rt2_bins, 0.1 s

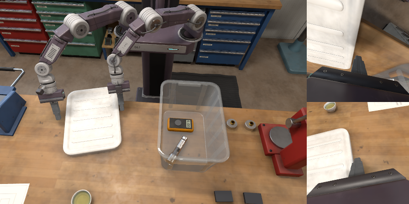R 570 -495 55, 53 13 -84, 24 -97 0, 0. L 491 -171 61, 54 13 -83, -24 97 0, 0. Camera 1078 18 993, -57 -2 -82, -6 100 2

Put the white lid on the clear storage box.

0 127 129 123 128 128 128 255 128 127 122 128 128 128 255
